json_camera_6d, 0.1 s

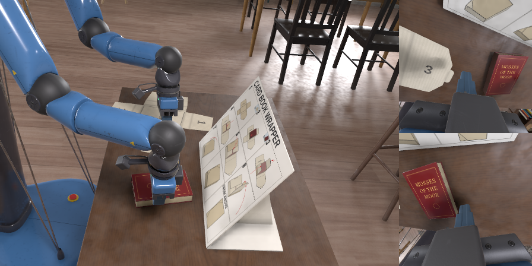R -100 162 912, -15 67 72, 16 74 -65, 0. L -100 0 1123, -7 91 42, 20 42 -88, 0. Base. Camera 749, 11 -81 -58
{"right": {"position": [-0.100, 0.162, 0.912], "rotation": [0.974, -0.018, 0.224, 0.164, 0.739, -0.653], "gripper": 0.000}, "left": {"position": [-0.100, 0.000, 1.123], "rotation": [0.977, -0.026, 0.214, 0.204, 0.420, -0.884], "gripper": 0.000}, "base": [0.000, 0.000, 0.000]}

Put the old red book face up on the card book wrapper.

{"right": {"position": [-0.088, 0.164, 0.935], "rotation": [0.970, -0.039, 0.241, 0.186, 0.756, -0.627], "gripper": 0.000}, "left": {"position": [-0.112, 0.042, 1.093], "rotation": [0.970, -0.048, 0.240, 0.239, 0.387, -0.890], "gripper": 0.000}, "base": [0.000, 0.000, 0.000]}
